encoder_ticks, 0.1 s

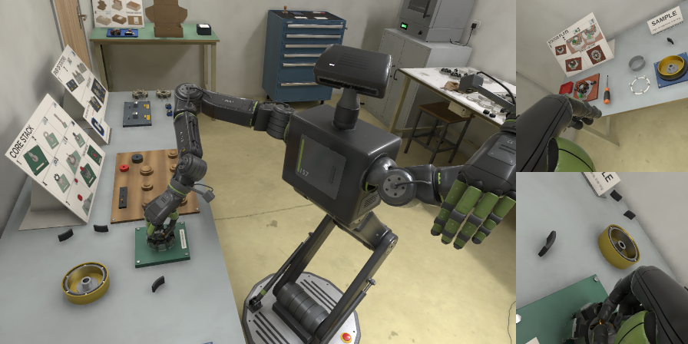R joints 102 52 -114 118 47 -61 75, 504 -201 38, 7 -6 -100, 99 9 7, 0, tips 18 35 106, 19 54 108, 7 43 70, -10 41 62, -22 40 57. L joints 30 124 17 97 125 -93 15, 281 404 438, 0 0 -100, -100 0 0, 96, tips 15 12 123, 21 -106 124, 4 -106 125, -13 -107 122, -28 -104 102. Torso joints 345. Base. Camera 804 495 774, -57 -60 -56, -76 65 7
3212,2640,747,3389,2587,1358,2904,0,18,35,106,19,54,108,7,43,70,-10,41,62,-22,40,57,2392,3459,2239,3153,3465,989,2222,96,15,12,123,21,-106,124,4,-106,125,-13,-107,122,-28,-104,102,345,0,0,2048

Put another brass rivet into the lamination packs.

3199,2639,744,3388,2572,1361,2912,0,18,35,106,19,54,108,6,43,71,-10,41,63,-22,40,57,2391,3459,2239,3153,3465,989,2222,96,15,12,123,21,-106,124,4,-106,125,-13,-107,122,-28,-104,102,345,0,0,2048
